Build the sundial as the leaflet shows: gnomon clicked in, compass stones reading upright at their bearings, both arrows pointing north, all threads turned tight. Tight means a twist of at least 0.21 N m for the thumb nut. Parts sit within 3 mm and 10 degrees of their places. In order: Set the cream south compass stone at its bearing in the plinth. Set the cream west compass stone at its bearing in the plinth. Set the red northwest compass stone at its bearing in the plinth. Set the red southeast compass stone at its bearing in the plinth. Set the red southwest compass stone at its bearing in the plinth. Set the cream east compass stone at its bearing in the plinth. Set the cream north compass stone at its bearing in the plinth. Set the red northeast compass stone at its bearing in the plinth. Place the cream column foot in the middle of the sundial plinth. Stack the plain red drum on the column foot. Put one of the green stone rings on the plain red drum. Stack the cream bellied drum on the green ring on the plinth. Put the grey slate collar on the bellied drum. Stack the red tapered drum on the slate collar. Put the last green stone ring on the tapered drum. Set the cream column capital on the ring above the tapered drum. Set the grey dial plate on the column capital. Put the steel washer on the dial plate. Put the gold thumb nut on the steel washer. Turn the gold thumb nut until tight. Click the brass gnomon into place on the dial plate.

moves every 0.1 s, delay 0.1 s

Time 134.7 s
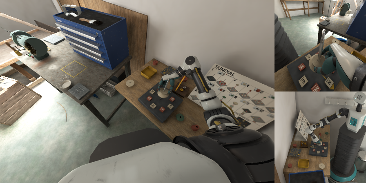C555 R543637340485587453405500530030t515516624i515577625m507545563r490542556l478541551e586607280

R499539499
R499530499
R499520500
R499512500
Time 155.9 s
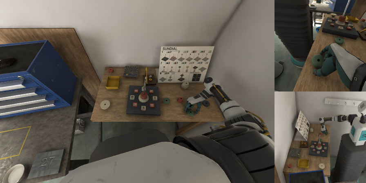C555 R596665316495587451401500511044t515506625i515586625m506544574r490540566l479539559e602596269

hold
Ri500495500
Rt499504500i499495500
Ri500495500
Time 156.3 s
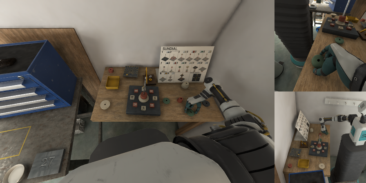C555 R596665316495587451401500511039t516509625i515581625m506544574r490540566l479539559e602596269

Rt499504500i500495500
Rt499499500i500499500
Rt500504500i501496500
Rt500509499i501491499m500500497r500500497l500500498
R499497499t500512499i501488498l501500497
R499489500m500500497r500500497
R499477501t500513499i501488498m500500497r500500497l501501497
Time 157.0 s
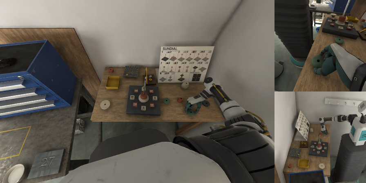C555 R596665315494587451401500511034t515511624i515577625m506544571r490540563l479539557e603596268

R497461503m500500497r500500497
R496449506m500500497r500500497l500500498
R493441514t501513499m500500497r500500497l500500498
R491438522
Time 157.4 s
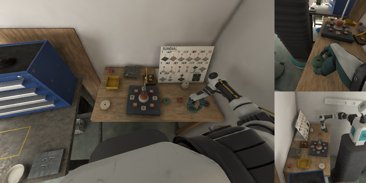C555 R595652317495587451401500511034t515511624i515577625m506544568r491540560l479540555e609586267

R487441532m500500497r500501498l500501498
R484449539501501500500
R480462548504505501500
R477473554507509502500m500501498r499501499l500501499
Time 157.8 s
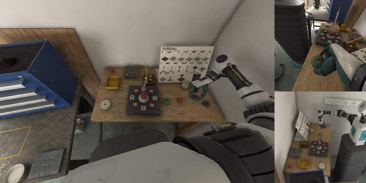C555 R591630329495587451401500511034t515511624i515577625m507544565r491541558l479541552e609581275

R476479558508513503500
R477481560508514503500
R478482561507514502500t502513499r500501499
R478483561505513501500
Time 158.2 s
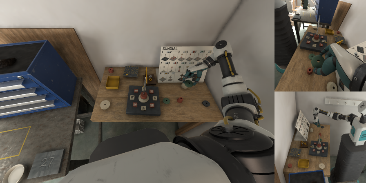C555 R582621352485591462404495526035t515511624i515577625m507545563r490541557l478542551e596587290

R475481556502512500500
R469477546498511499500
R460473529496509500500
R454471511494507501500
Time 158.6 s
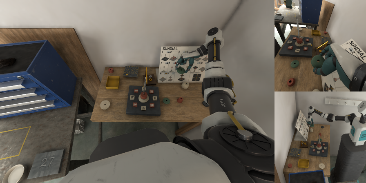C555 R572613375477592467410493542035t516511625i515577625m507545563r490542556l478542551e579580309

R455474491493506501500
R458478476493504499500
R460482469494505499500
R458483468496508499500
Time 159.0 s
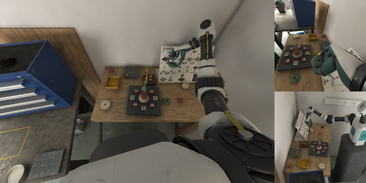C555 R555603374474588461413497550035t516511625i515577625m507545563r490542556l478542551e576585308

R455483466497511500500
R450483462498512500500
R448484460499512500500
R445485458500512501500
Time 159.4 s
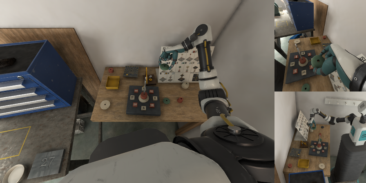C555 R534596360470587461422501562035t516511625i515577625m507545563r490542556l478542551e582596296

R448487461500511501500
R455492466500509501500
R464497473499506501500
R476504482499504500500
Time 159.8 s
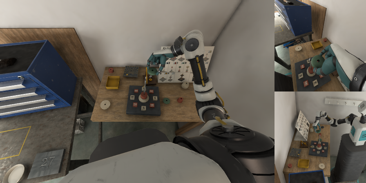C555 R515592345464587466431500573035t516511625i515577625m507545563r490542556l478542551e577606292

R485506490
R493504495500501500500
hold
hold
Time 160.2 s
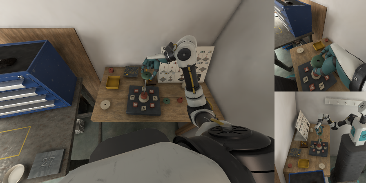C555 R510594342463587467433500575035t516511625i515577625m507545563r490542556l478542551e572610290

hold
Rt500513499r500501499
hold
hold
R498500501500499499500
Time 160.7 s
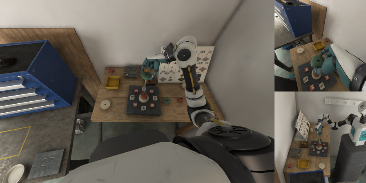C555 R510594342463587467433500574035t516511625i515577625m507545563r490543556l478542551e572610290

R497501502499499497500
R497504502
R498507500500499499500
R499512499
